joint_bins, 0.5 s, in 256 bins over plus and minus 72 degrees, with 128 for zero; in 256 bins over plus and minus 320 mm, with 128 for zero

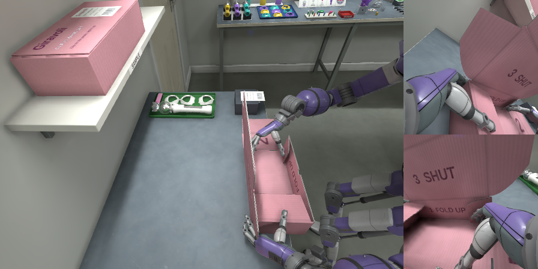R joints 55 18 -51 100 47 -52 43, 445 121 841, -29 62 -73, 92 39 -3, 96, tips 15 -17 121, 22 106 124, 4 108 125, -13 108 121. L joints 5 24 46 98 95 -72 14, 369 392 872, 34 -88 -34, -89 -42 18, 96, tips 34 11 123, 21 -101 125, 4 -100 125, -13 -101 122. Torso joints 427. Base. Camera 374 705 1552, 37 -58 -73, -88 -48 -6

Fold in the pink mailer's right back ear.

129 142 132 130 151 132 109 255 128 127 127 128 130 127 128 130 127 128 129 127 128 128 128 128 128 128 128 218 124 127 127 128 128 128 128 128 128 128 128 128 128 128 128 128
